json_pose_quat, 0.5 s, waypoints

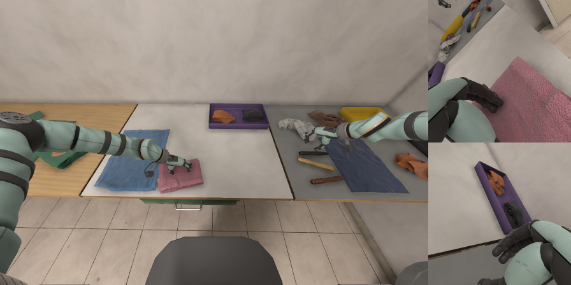R 498 -415 977, 3 1 -100, 86 51 3, 32, tips 13 17 104, 17 61 105, 3 62 105. L 444 155 851, -1 0 -100, -25 97 0, 62, tips 13 -2 104, 18 -76 105, 3 -76 105. Base. Head 0 45. Camera 107 -1 1437, 66 0 -75, 0 -100 0
{"right": {"position": [0.498, -0.415, 0.977], "rotation": [0.010, 0.493, 0.870, 0.014], "gripper": 0.032, "thumb": [0.013, 0.017, 0.104], "index": [0.017, 0.061, 0.105], "middle": [0.003, 0.062, 0.105]}, "left": {"position": [0.444, 0.155, 0.851], "rotation": [0.003, 0.124, -0.992, -0.001], "gripper": 0.062, "thumb": [0.013, -0.002, 0.104], "index": [0.018, -0.076, 0.105], "middle": [0.003, -0.076, 0.105]}, "base": [0.000, 0.000, 0.000], "head": [-0.001, 0.787]}

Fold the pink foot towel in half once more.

{"right": {"index": [0.017, 0.062, 0.105], "middle": [0.004, 0.062, 0.105]}, "left": {"position": [0.443, 0.154, 0.840], "rotation": [0.003, 0.124, -0.992, 0.000], "index": [0.018, -0.077, 0.105]}, "head": [-0.002, 0.788]}
